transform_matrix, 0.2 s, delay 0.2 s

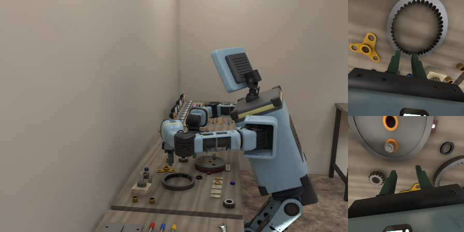R 417 -46 92, 0 0 -100, -42 91 0, 45. L 496 145 110, -1 -1 -100, -13 99 0, 27. Base. Camera -34 1794 831, 29 -92 -26, -96 -29 -1
right matrix: -0.910 -0.415 -0.002 0.417 -0.415 0.910 -0.001 -0.046 0.002 0.000 -1.000 0.092; gripper: 0.045
left matrix: -0.992 -0.129 -0.009 0.496 -0.129 0.992 -0.006 0.145 0.010 -0.005 -1.000 0.110; gripper: 0.027
base: 0.000 0.000 0.000

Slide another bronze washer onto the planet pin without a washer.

right matrix: -0.909 -0.416 -0.003 0.366 -0.416 0.909 0.001 0.006 0.002 0.002 -1.000 0.082
left matrix: -0.994 -0.109 -0.002 0.546 -0.109 0.994 -0.001 0.173 0.002 -0.001 -1.000 0.093
